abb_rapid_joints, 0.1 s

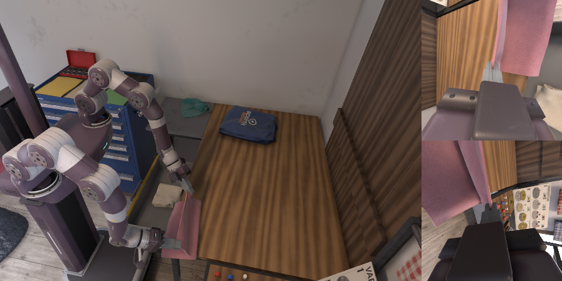R joints 9 56 56 74 -24 -68 -84, 522 -173 891, 85 26 -46, 48 -1 88, 3. L joints -3 36 69 66 145 38 121, 509 84 902, 60 -39 -70, -76 1 -65, 3. Torso joints 845. Base. Camera 717 -688 1865, -12 76 -64, 98 18 3
T_ROB_R: MoveAbsJ [8.7,55.6,56.1,73.9,-24.3,-68.0,-84.2], vmax, fine, tool0;
T_ROB_R: g_MoveTo 3.0;
T_ROB_L: MoveAbsJ [-3.2,36.0,69.3,65.8,144.9,38.2,121.0], vmax, fine, tool0;
T_ROB_L: g_MoveTo 2.9;
Set_torso [844.7];
Set_base [0.0,0.0,0.0];

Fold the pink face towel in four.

T_ROB_R: MoveAbsJ [7.8,54.7,54.1,73.5,-24.2,-64.2,-82.4], vmax, fine, tool0;
T_ROB_R: g_MoveTo 0.0;
T_ROB_L: MoveAbsJ [-2.7,37.5,65.8,64.6,142.0,35.7,124.2], vmax, fine, tool0;
T_ROB_L: g_MoveTo 0.0;
Set_base [0.0,-0.3,0.0];
